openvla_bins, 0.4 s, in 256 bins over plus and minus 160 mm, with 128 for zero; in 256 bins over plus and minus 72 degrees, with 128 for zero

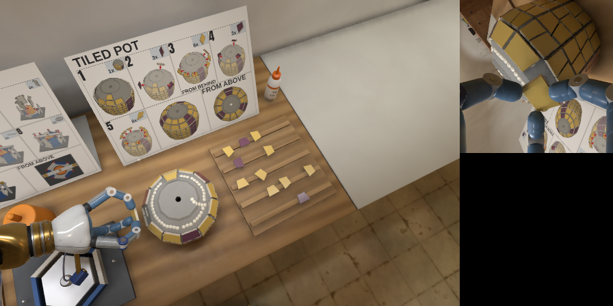R -198 133 573, 79 -10 60, -56 -50 66, 30, tips 0 -24 132, 20 11 132, -20 11 132. Base. Camera 713, 5 -40 -91

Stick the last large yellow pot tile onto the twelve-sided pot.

129 128 131 128 128 128 27 128 128 128 128 128 128 128 128 128 128 128 128
